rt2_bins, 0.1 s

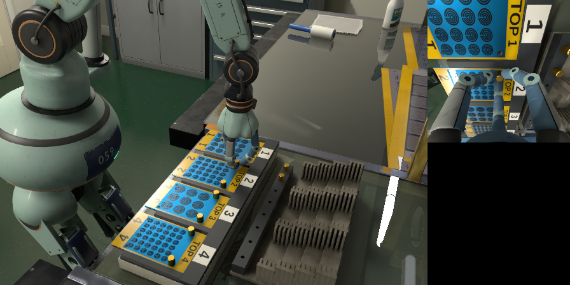R 383 78 834, -1 -1 -100, 84 -55 0, 9, tips 0 -11 146, 12 7 146, -10 6 146. Base. Camera 613 -677 1428, -29 77 -57, 93 36 1

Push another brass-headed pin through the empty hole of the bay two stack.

0 128 128 128 128 128 128 255 128 128 128 128 128 128 128 128 128 128 128 128
